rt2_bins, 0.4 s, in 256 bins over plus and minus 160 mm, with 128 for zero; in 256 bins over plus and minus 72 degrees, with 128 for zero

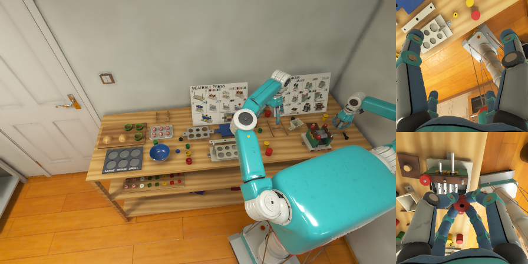R 377 -522 211, 0 -1 -100, -57 82 -1, 17, tips 0 -15 123, 16 0 123, 0 15 123, -15 0 123. L 467 -41 417, 1 0 -100, -1 -100 0, 126, tips 0 73 123, 73 0 123, 0 -73 123, -73 0 123. Base. Camera -161 557 1211, 62 -20 -76, -34 -94 -4

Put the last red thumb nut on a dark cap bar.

0 127 129 124 127 128 182 249 128 128 128 128 128 128 128 128 128 128 128 128 128 128 128 128 128 128 0 128 128 128 128 128 128 128 128 128 128 128 128 128 128 128
